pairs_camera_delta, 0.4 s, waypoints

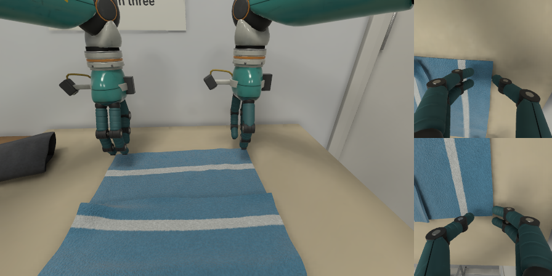R 76 -2 440, -1 91 42, -2 -42 91, 32, tips 0 -25 145, 12 24 146, -12 24 147. L -178 9 422, 0 91 42, -8 -42 90, 32, tips 0 25 146, 12 -24 146, -12 -24 146. Base. Head -3 29. Camera 1056, 0 -88 -48

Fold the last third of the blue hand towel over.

R: position x=-6 y=+29 z=+16 rotation rx=-0.1 ry=+1.2 rz=+0.6 grip=+1 thumb thumb_x=+0 thumb_y=+0 thumb_z=+0 index index_x=+0 index_y=+0 index_z=+0 middle middle_x=+0 middle_y=+1 middle_z=+0 | L: position x=+1 y=+27 z=+14 rotation rx=-0.1 ry=+0.1 rz=+0.4 grip=+1 thumb thumb_x=+0 thumb_y=+0 thumb_z=+0 index index_x=+0 index_y=+0 index_z=+0 middle middle_x=+0 middle_y=+0 middle_z=+0 | base forward=+0 left=+0 turn_left=+0.0 | head pan=+0.1 tilt=+0.0
